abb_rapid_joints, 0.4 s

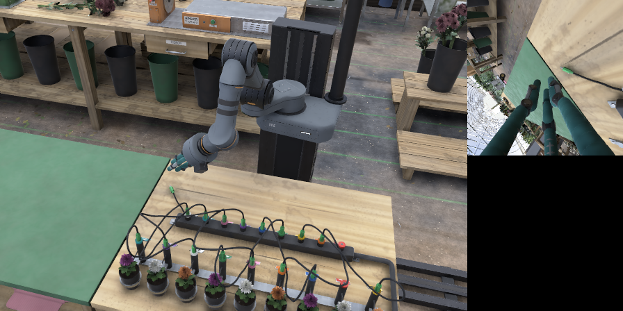R joints 32 -32 33 126 -77 59 28, 458 -285 913, -13 -68 -73, -18 74 -65, 20. Torso joints 733. Base. Camera 1415 286 1861, -73 -27 -63, -36 93 2
MoveAbsJ [32.5,-32.2,33.0,125.8,-76.7,59.3,28.3], vmax, fine, tool0;
g_MoveTo 19.9;
Set_torso [733.4];
Set_base [0.0,0.0,0.0];

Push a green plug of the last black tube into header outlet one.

MoveAbsJ [25.8,-32.9,28.7,126.5,-58.7,61.2,34.9], vmax, fine, tool0;
Set_base [0.0,-0.2,0.0];
